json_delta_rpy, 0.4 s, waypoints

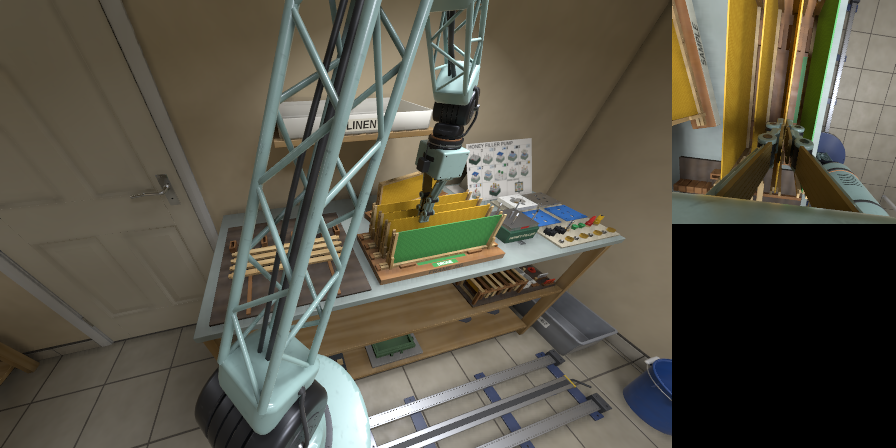R -503 -398 189, 0 0 -100, 2 100 0, 2. Base. Head -106 37. Camera -44 126 629, -22 -77 -60, -96 27 0

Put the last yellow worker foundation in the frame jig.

{"arm": {"position": {"x": 0.0, "y": 0.0, "z": -8.0}, "rotation": {"roll": -0.1, "pitch": 0.3, "yaw": 0.0}, "grip": 0.00}, "base": {"forward": -0.2, "left": 0.1, "turn_left": 0.0}}
